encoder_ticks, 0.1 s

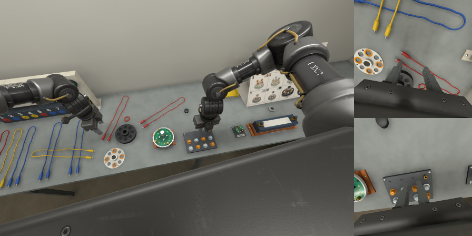R joints 81 30 -125 112 -55 -21 -11, 397 -230 864, 0 1 -100, -2 -100 -1, 20. L joints 82 28 -119 82 -56 -2 51, 539 269 872, 0 0 -100, 100 -7 0, 53. Torso joints 865. Base. Head -15 60. Camera 115 -18 1544, 48 -13 -87, -26 -97 0
2969,2390,628,3327,1422,1804,1926,20,2982,2371,691,2984,1409,2020,2628,53,865,0,0,2048,1877,2730

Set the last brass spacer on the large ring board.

2966,2436,620,3314,1437,1809,1841,20,2982,2371,691,2982,1410,2020,2627,53,865,0,0,2048,1877,2730
